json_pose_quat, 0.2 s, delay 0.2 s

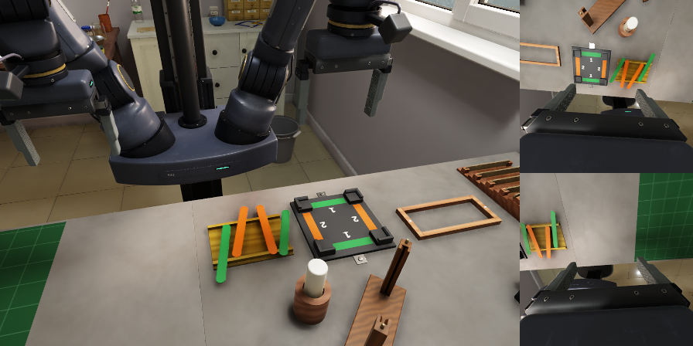R 400 -193 266, 0 0 -100, 0 -100 0, 110. L 458 220 316, 0 0 -100, 0 -100 0, 110. Base. Camera 874 -11 547, -77 19 -61, 24 97 1
{"right": {"position": [0.400, -0.193, 0.266], "rotation": [0.000, 1.000, 0.000, 0.000], "gripper": 0.110}, "left": {"position": [0.458, 0.220, 0.316], "rotation": [0.000, 1.000, 0.000, 0.000], "gripper": 0.110}, "base": [0.000, 0.000, 0.000]}

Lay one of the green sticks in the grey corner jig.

{"right": {"position": [0.401, -0.194, 0.265]}, "left": {"position": [0.459, 0.219, 0.312], "rotation": [0.000, 1.000, -0.007, 0.002]}}
